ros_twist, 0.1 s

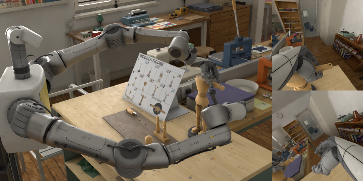R 872 -156 281, 14 91 -39, 99 -15 0, 39, tips 14 23 134, 26 78 136, 7 78 135, -11 43 71. L 872 32 306, 24 -49 -84, -90 -45 1, 8, tips 16 -33 134, 17 -66 135, 7 -49 68, -11 -47 60. Base. Camera 328 -1374 939, 12 91 -40, 99 -15 -5

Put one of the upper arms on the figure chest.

right_twist: {linear: {x: 0.000, y: 0.000, z: 0.000}, angular: {x: 0.00, y: 0.00, z: 0.00}}
right_gripper: {position: 0.039}
right_thumb: {thumb_x: 0.000, thumb_y: 0.000, thumb_z: 0.000}
right_index: {index_x: 0.000, index_y: 0.000, index_z: 0.000}
right_middle: {middle_x: 0.000, middle_y: 0.000, middle_z: 0.000}
right_ring: {ring_x: 0.000, ring_y: 0.000, ring_z: 0.000}
left_twist: {linear: {x: 0.000, y: 0.000, z: 0.000}, angular: {x: 0.00, y: 0.00, z: 0.00}}
left_gripper: {position: 0.000}
left_thumb: {thumb_x: 0.000, thumb_y: 0.029, thumb_z: 0.018}
left_index: {index_x: -0.009, index_y: -0.020, index_z: 0.019}
left_middle: {middle_x: 0.000, middle_y: 0.000, middle_z: 0.000}
left_ring: {ring_x: 0.000, ring_y: 0.000, ring_z: 0.000}
cmd_vel: {linear: {x: 0.000, y: 0.000}, angular: {z: 0.00}}
